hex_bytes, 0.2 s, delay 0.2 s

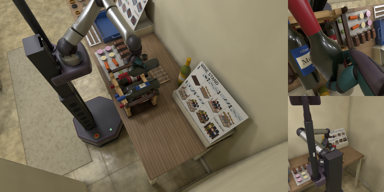R -23 978 752, 59 79 -17, -63 59 50, 64, tips 17 10 125, 21 87 125, 4 90 125, -13 90 122, -28 85 110. Base. Camera 1255, -2 87 49, 100 2 0

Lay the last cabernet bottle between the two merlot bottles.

8F98988458117939A57DF7F48008008008008008008008008008008008007F3800800800800
